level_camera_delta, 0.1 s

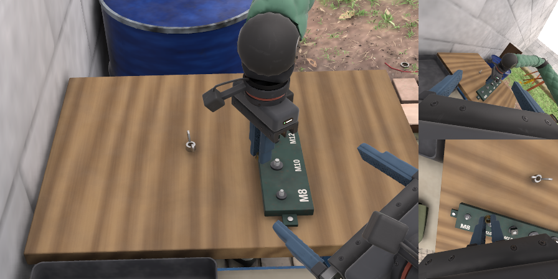R 76 653 683, -1 100 0, -54 -1 84, 12. L 116 440 396, -48 23 85, 75 -40 53, 110. Camera 1575, -1 68 74, 100 1 0

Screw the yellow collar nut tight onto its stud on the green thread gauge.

R522508468500469499488 L500500500500500500500
